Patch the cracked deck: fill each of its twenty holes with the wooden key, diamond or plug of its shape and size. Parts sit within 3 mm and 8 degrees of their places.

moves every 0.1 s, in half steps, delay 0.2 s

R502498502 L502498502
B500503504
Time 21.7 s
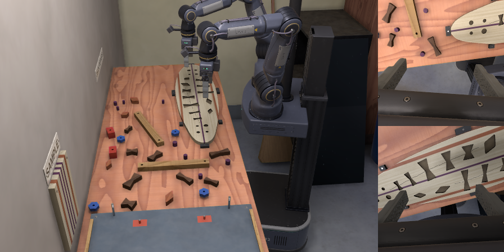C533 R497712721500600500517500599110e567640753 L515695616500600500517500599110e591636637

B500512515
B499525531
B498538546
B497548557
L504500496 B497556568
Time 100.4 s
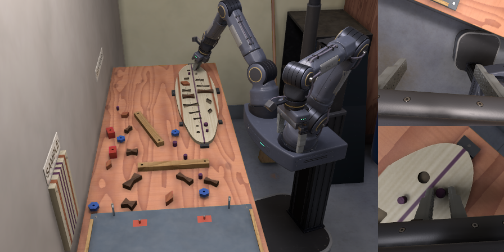C533 R505763808466590528564500577022e546655741 L577695526500600500468500595110e633636580

R467464463500494500500
R449470445500492500500
R433478429498490498500
R425486421498488498500
R423492419498488498500
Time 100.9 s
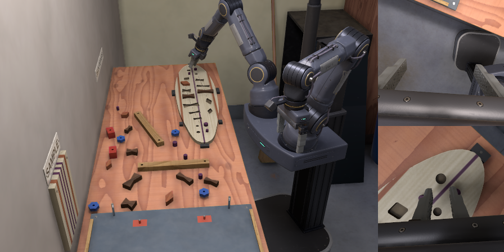C533 R497756800465590526560500580028e546650733 L577695526500600500468500595110e633636580

R419494417498488498500
R421496419500488498500
R423500419500488498500
R421500417498488498500e459508455
R423500419498488498500e459512455
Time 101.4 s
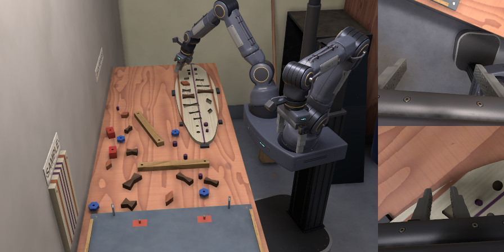C533 R477754779465591521552500586028e538650723 L577695526500600500468500595110e633636580

R421498417498488498500e461514455
R425498421498488498500e463516457
R423498419498488498500
R421500417500488500500
R425500419500488500500
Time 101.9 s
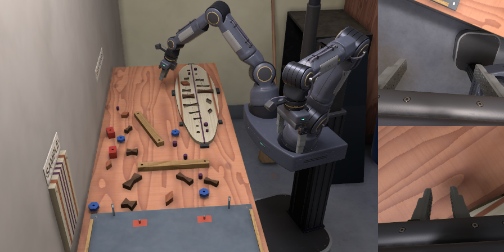C533 R456754757465592516542500591028e527654711 L577695526500600500468500595110e633636580

R425498421498488498500
R421498419498488498500
R423500419500488498500
R421500415500486500500
R423500417498488500500
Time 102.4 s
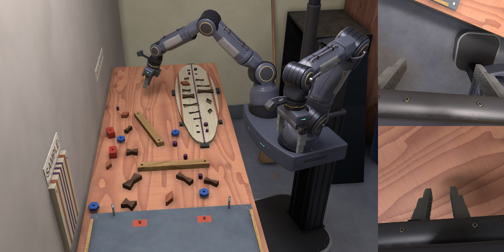C533 R436755736465593512533500595028e518662701 L577695526500600500468500595110e633636580

R423500419498488498500
R425502423500488498500
R429504427500488498500
R435508433500490500500
R455510451500494500500
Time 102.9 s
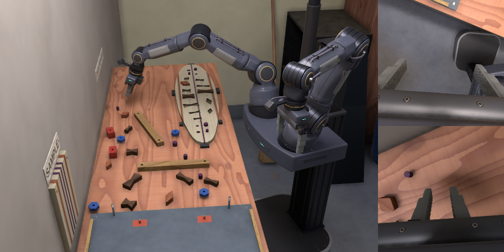C533 R416755715466594508522499598028e507677693 L577695526500600500468500595110e633636580

R470512470498496500500
R484510484
R494506496500498502500
hold
R502498500
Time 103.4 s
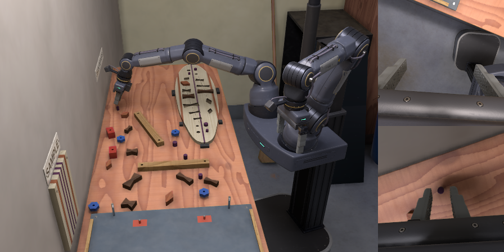C533 R407758705467594506517500598028e502688692 L577695526500600500468500595110e633636581

hold
hold
R502504500
R502512500
R504526500
R504534502498500500500
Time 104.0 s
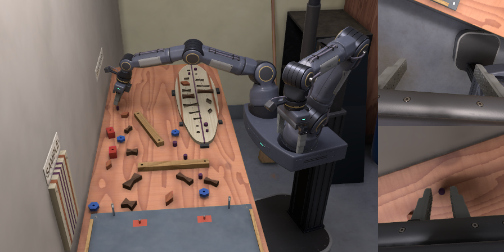C533 R406759705466594506517500599028e502688692 L577695526500600500468500595110e633636580

R502530502
R502516502
R502506500500500500500
R502500500
hold
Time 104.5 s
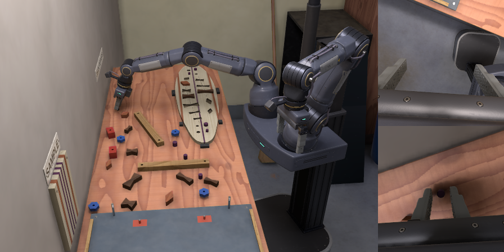C533 R407766705466594505517500599028e502690692 L577695526500600500468500595110e633636580

R502498500500500500472
hold
hold
hold
hold
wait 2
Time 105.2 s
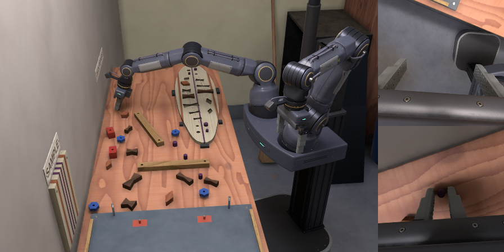C533 R407766705466594505517500599014e501691692 L577695526500600500468500595110e633636580

hold
R502492500
R504484500
R512466496
R526452488500502500500
R550446477500504500500e537420467
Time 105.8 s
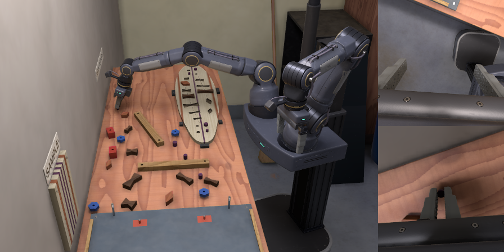C533 R407763705466594505517500599011e502688692 L577695526500600500468500595110e633636580

R575450467500506500500
R595462457500508500500
R605476454500508498500
R609490452500508498500
R609496452500508498500
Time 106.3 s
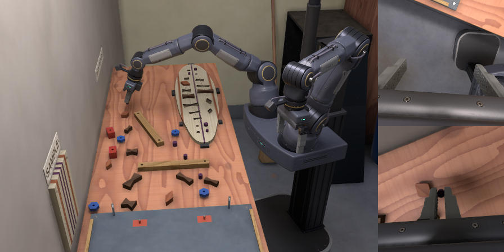C533 R426752696466594507522501598011e516664682 L577695526500600500468500595110e633636580

R609498452500508498500
R609498452500508498500
R609500450500508500500
R609500452500508500500
R607500452500508498500
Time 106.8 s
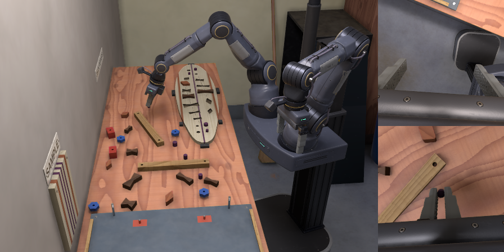C533 R454752683467594509529501596011e535649673 L577695525500600500468500595110e633636580

R609500452500508498500
R607500452502508498500e583482449
R607502452502508500500
R607504452500508500500
R605506454500508500500
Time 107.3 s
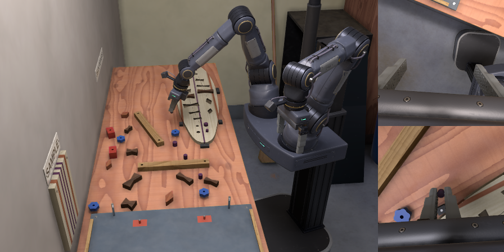C533 R481752671468594512535500594011e556643662 L577695525500600500468500595110e633636580

R597512457500508498500
R585518461500506498500
R558524475
R534524487498502500500
R516520496
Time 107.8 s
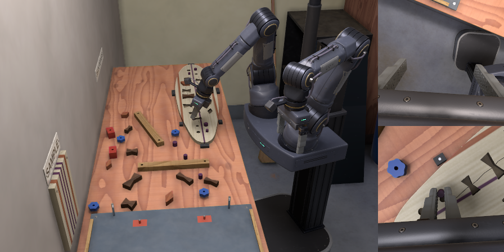C533 R503756660469594514541500591011e574643654 L577695525500600500468500595110e633636580

R506512498500502500500
R502506502
hold
hold
hold
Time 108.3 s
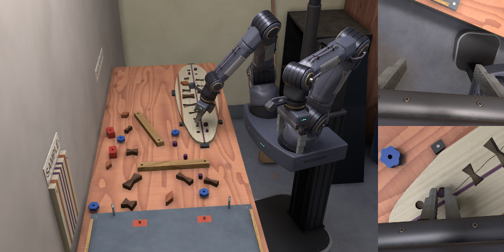C533 R505759659469594514542500591011e574644652 L577695525500600500468500595110e633636580

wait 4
R500506504
R500514506498500500500
R500516506
R500512504
R500512502
R500510502
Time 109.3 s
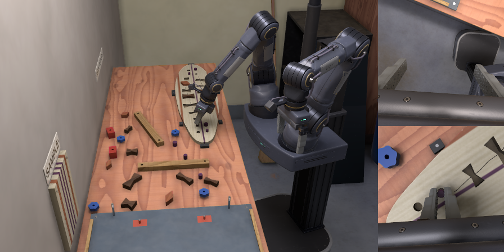C533 R505761660469594514542501591011e572644652 L577695525500600500468500595110e633636580

R500508504
R500504504
hold
hold
R500506502
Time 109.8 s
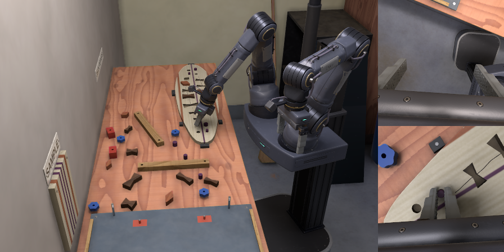C533 R505763660469594513542501591011e570645651 L577695525500600500468500595110e633636580

R500512504
R500514504
R500514504
hold
R500516504
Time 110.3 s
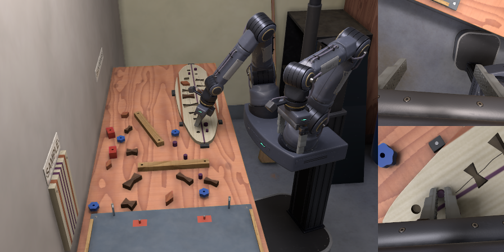C533 R505764660468594514542501591011e569646650 L577695525500600500468500595110e633636580

hold
hold
R500508504
R502502502500500498510
R502500502500500498508
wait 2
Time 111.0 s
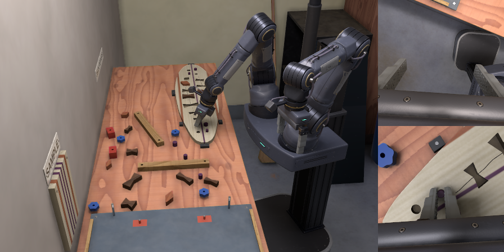C533 R505764660469594514542501591011e569646650 L577695525500600500468500595110e633636580

hold
hold
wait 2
R502494502
R500486502
R494472492498500498500
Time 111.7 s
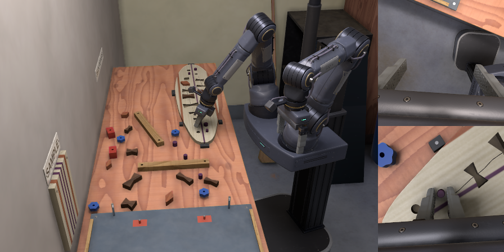C533 R505764660469594514542500591019e569646651 L577695525500600500468500595110e633636580

R484462480496500494518
R467462457494500488500
R449472437492500482500
R437484419490500476500
R431494411488500474500
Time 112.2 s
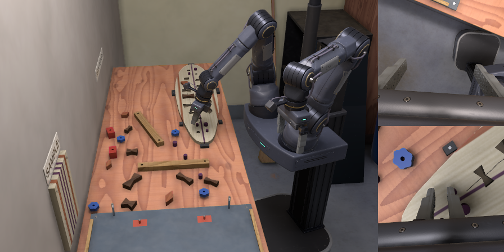C533 R499756651477597510542500591033e567644653 L577695525500600500468500595110e633636580

R433502413488500476500
R439508419488500478500
R453514437490500482500
R469518458492500488500
R482514478
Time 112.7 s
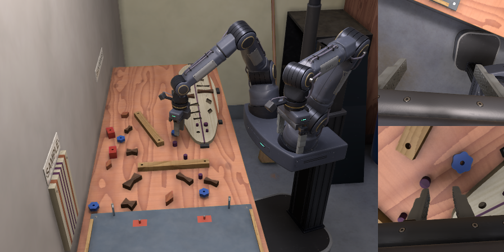C533 R483757630497600502542499591037e547655648 L577695525500600500468500595110e633636580

R492510492
hold
hold
hold
R502504502
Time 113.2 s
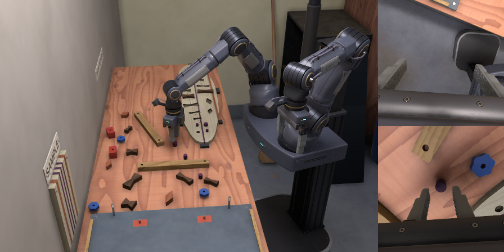C533 R480760627500600500542500591037e543658647 L577695525500600500468500595110e633636580

R502512502
R502526502e492516488
R500532502e488520486
R500528502e490516490
R500516502e492510496
R502506502e496506498
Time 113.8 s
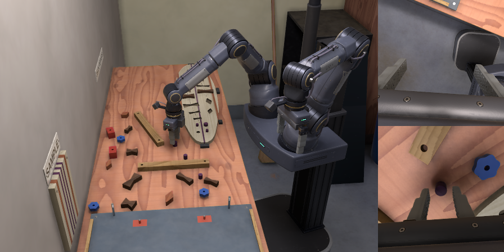C533 R480764627500600500542500591037e542661646 L577695525500600500468500595110e633636580

Re498502498
R502498502500500500472
hold
hold
hold
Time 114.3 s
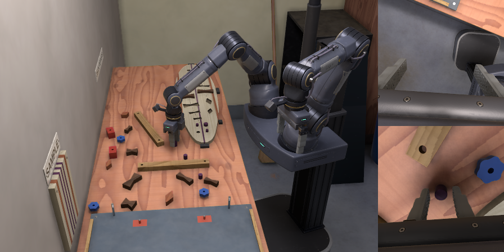C533 R480766627500600500542500591037e541662645 L577695525500600500468500595110e633636580

hold
hold
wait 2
R502494502
R502484504
R502468514
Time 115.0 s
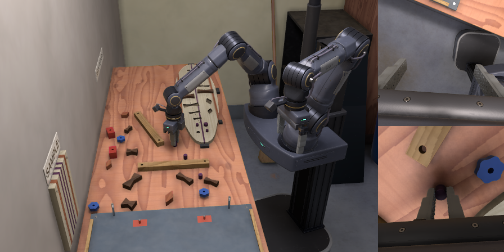C533 R480766627500600500542500591018e541662645 L577695525500600500468500595110e633636580

R504452528
R505446554
R509450580
R510464604
R510478614
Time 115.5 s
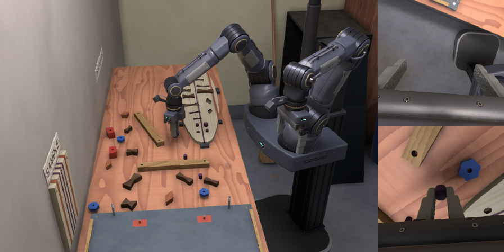C533 R481755637500600500542500591018e545653653 L577695525500600500468500595110e633636580

R510488616e501470556
R512494616e499476556
R512498616e497478558
R512498620e495482560
R512498620e493484560
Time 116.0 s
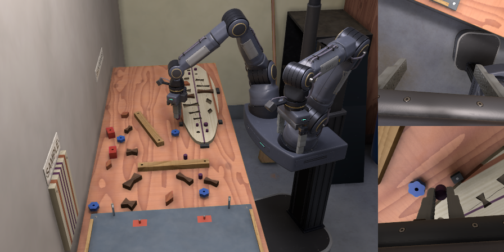C533 R484752666500600500542500591018e545645669 L577695525500600500468500595110e633636580

R512498618e493488560
R512498618e493490560
R512500618e493494558
R512500618
R512500618
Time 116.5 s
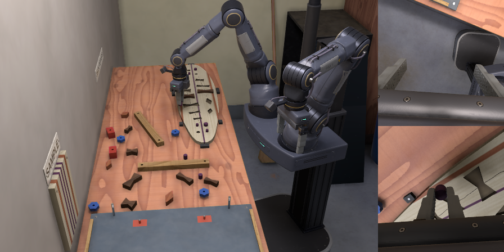C533 R486752693500600500542500591018e544642682 L577695525500600500468500595110e633636580

R512498618
R510498618
R510498616
R512500616
R512498616
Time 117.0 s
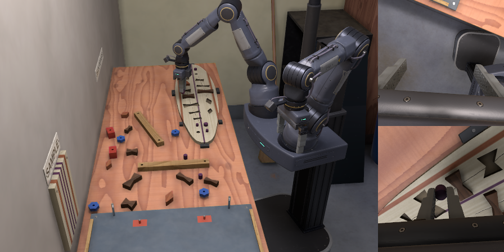C533 R489752727500600500542500591018e541642700 L577695526500600500468500595110e633636580

R512498620
R512498618e473524542
R512500616
R512500614
R512498616
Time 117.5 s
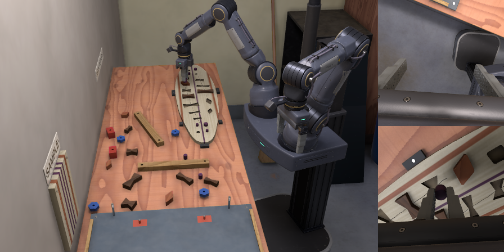C533 R491752757500600500542500591018e536648712 L577695526500600500468500595110e633636580

R512500618
R512500614
R514502616
R512506614
R512512604
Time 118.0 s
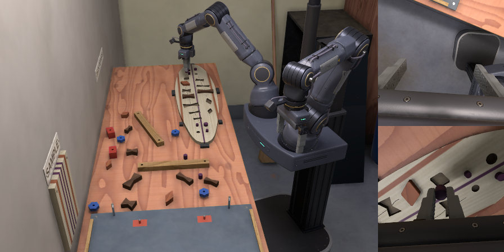C533 R494753787500600500542500591018e529658727 L577695526500600500468500595110e633636580

R511518590
R507522564
R505524538
R504518516
R502510504
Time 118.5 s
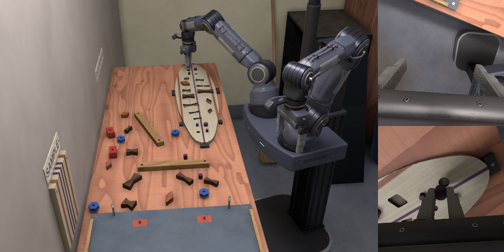C533 R496758807500600500542500591018e526672740 L577695526500600500468500595110e633636580

hold
hold
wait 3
R504498498
R504498496
Re496500494
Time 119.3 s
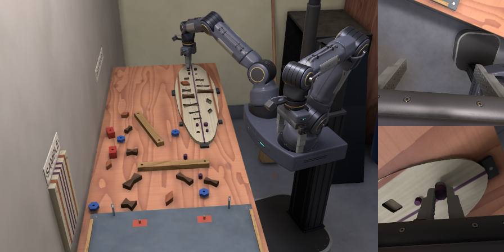C533 R496759808500600500542500591018e526673741 L577695526500600500468500595110e633636580

hold
hold
hold
R502504500
R500512500
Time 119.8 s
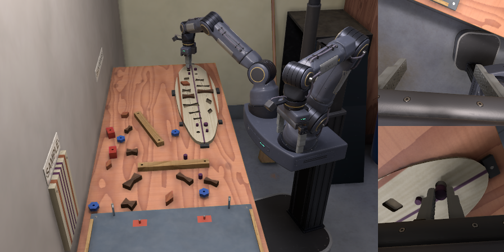C533 R496759807500600500542500591018e525673740 L577695526500600500468500595110e633636580

R500514500
R502514500
R502516500
R502516498
R502512498
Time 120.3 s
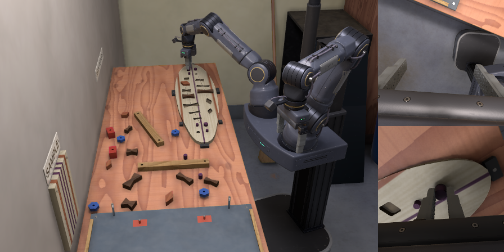C533 R496763808500600500542500591018e525675741 L577695526500600500468500595110e633636580

hold
R502502500500498500500
hold
hold
R502508500
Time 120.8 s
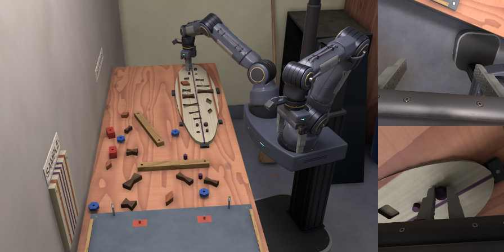C533 R496764807500600500541500591018e524675741 L577695526500600500468500595110e633636580

R502516500
R502518500
R502524498
hold
R502524498
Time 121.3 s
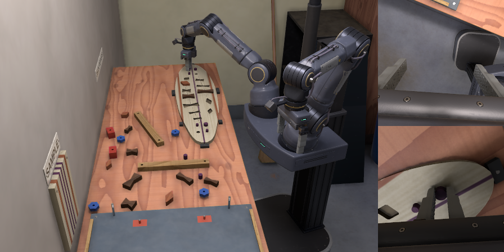C533 R496765808499600500541500591018e524675742 L577695525500600500468500595110e633636580

R502524498500500498500
hold
R502522498
R502510498
R502500498500500498510
R502498498500500498509
hold
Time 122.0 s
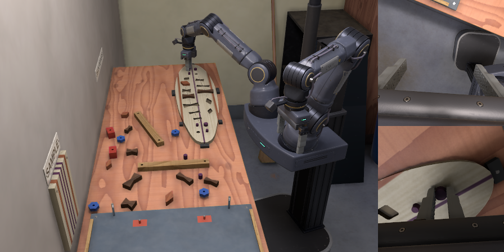C533 R496765808499600501542500591018e525675741 L577695526500600500468500595110e633636580

hold
hold
R502496500
hold
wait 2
R502494500
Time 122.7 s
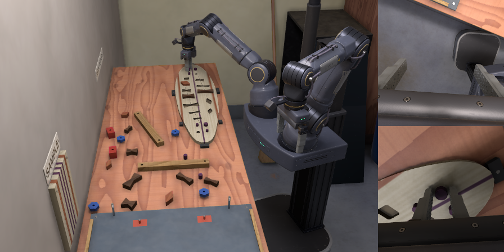C533 R496764807500600501542499591027e524675741 L577695526500600500468500595110e633636580

R502488498
R498476490
R490466480500498502518
R475464460500496502500
R461468437500494502500
R447476419500492502500
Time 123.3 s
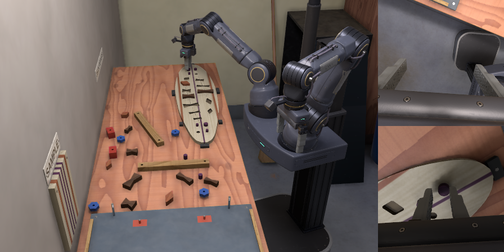C533 R494759805499600501541500591027e525670738 L577695526500600500468500595110e633636580

R443484411502490502500e489470442
R439492405502490502500e487476440
R441494405500492504500e489480446
R439496405500492504500
R441498407500490504500
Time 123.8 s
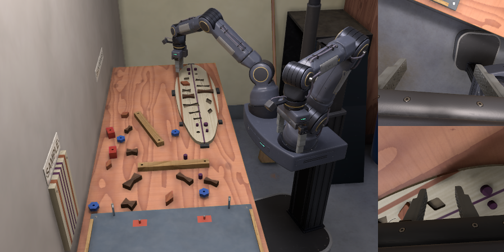C533 R480755783497600502534499594045e523663724 L577695526500600500468500595110e633636580

R439500407500490502500
R439498403500490502500
R437498405500492504500
R439498405500492504500
R439498405502490504500
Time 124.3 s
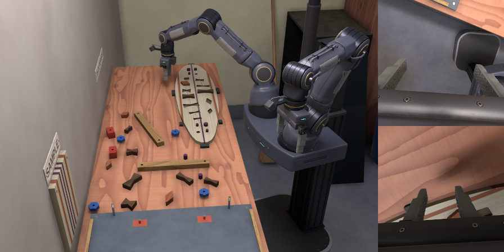C533 R465755761495600502527500596045e521661714 L577695526500600500468500595110e633636580

R437498403502490504500
R437498403500490504500
R441498409500492504500e479520454
R439498405500490504500e475526452
R439500405500490504500
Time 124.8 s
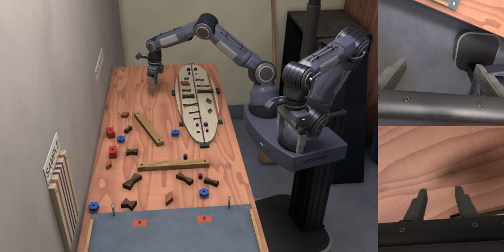C533 R449755737492600502519499598045e517663703 L577695526500600500468500595110e633636580

R439500405500490504500
R439500407500492504500
R439500407500492502500
R439502407500490504500
R443506413500490504500
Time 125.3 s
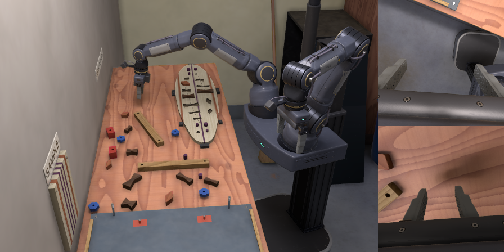C533 R432755710488599502510500599045e510673689 L577695526500600500468500595110e633636580

R449508423498492504500
R463512441498494502500
R477512464
R488510480500498502500
R496506494
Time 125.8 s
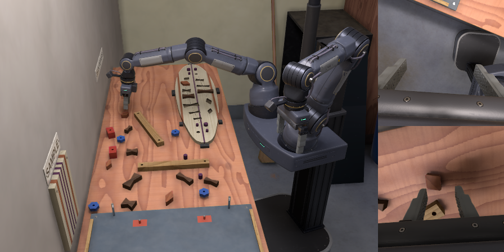C533 R419757690487599500503500600045e504686684 L577695526500600500468500595110e633636580

R502502500
hold
hold
hold
hold
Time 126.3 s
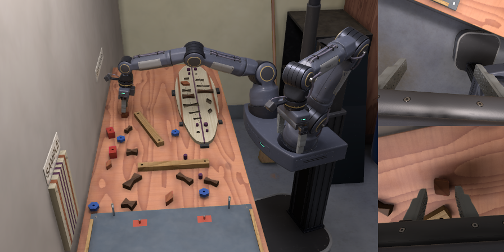C533 R418759689486599500503500600045e504687684 L577695526500600500468500595110e633636580

hold
R502500504
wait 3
R502504500
R502512500
R502526500500502500500
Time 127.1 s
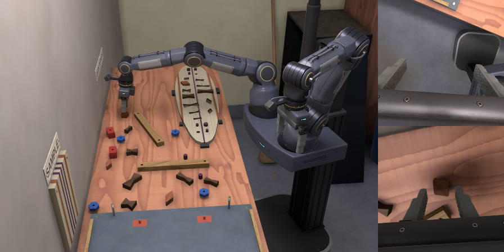C533 R418759689486599500503500600045e503687684 L577695526500600500468500595110e633636580

R502534500
R502530500
R502516502
R500506500500500500500
R502500500
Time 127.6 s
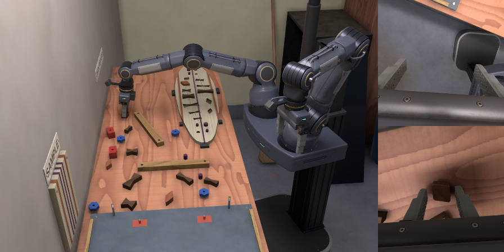C533 R418766689486599501504500600045e503690684 L577695526500600500468500595110e633636580

R502498500
R502498502500500500471
hold
hold
hold
